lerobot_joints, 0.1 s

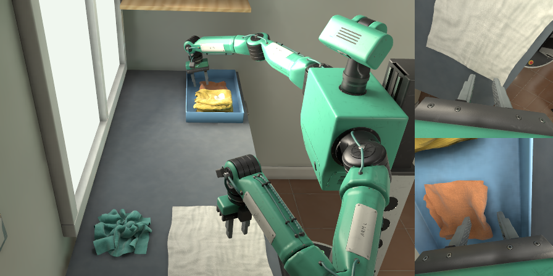R joints 88 69 -111 36 -79 86 57, 478 -838 818, -21 0 -98, 98 -1 -21, 52. L joints 66 67 -59 135 89 -103 -6, 405 293 930, 0 1 -100, -95 -32 0, 34. Torso joints 559. Base. Camera 542 1113 1782, -5 -83 -55, -100 3 3
{"right_j1.pos": 88.0, "right_j2.pos": 68.8, "right_j3.pos": -110.9, "right_j4.pos": 36.1, "right_j5.pos": -78.5, "right_j6.pos": 86.0, "right_j7.pos": 56.8, "right_grip.pos": 48, "left_j1.pos": 65.8, "left_j2.pos": 67.0, "left_j3.pos": -58.7, "left_j4.pos": 134.6, "left_j5.pos": 89.4, "left_j6.pos": -103.0, "left_j7.pos": -6.1, "left_grip.pos": 31, "t1.pos": 559.0, "forward.pos": 0.0, "left.pos": 0.0, "turn_left.pos": 0.0}

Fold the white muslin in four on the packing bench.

{"right_j1.pos": 89.7, "right_j2.pos": 70.2, "right_j3.pos": -109.7, "right_j4.pos": 38.2, "right_j5.pos": -78.6, "right_j6.pos": 84.6, "right_j7.pos": 57.5, "right_grip.pos": 50, "left_j1.pos": 65.8, "left_j2.pos": 67.0, "left_j3.pos": -58.7, "left_j4.pos": 134.6, "left_j5.pos": 89.4, "left_j6.pos": -103.0, "left_j7.pos": -6.1, "left_grip.pos": 31, "t1.pos": 559.1, "forward.pos": -0.1, "left.pos": 0.0, "turn_left.pos": 0.0}
